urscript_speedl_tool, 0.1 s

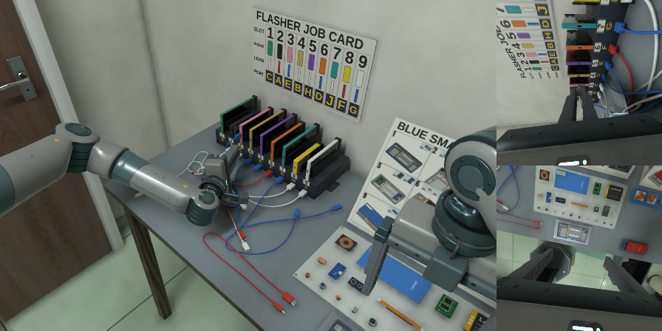R 222 468 249, 0 100 0, 77 0 -64, 128. L -48 657 858, 27 8 96, 9 99 -11, 12. Base. Camera 756, -1 64 77, 100 1 0

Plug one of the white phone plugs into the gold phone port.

speedl(in_tool([0.000, 0.004, 0.001, 0.00, 0.00, 0.00]), a=5) # right
rq_move(0) # right
speedl(in_tool([0.053, 0.012, 0.075, 0.24, -0.63, 0.22]), a=5) # left
rq_move(255) # left
set_base([0.000, 0.000, 0.00])
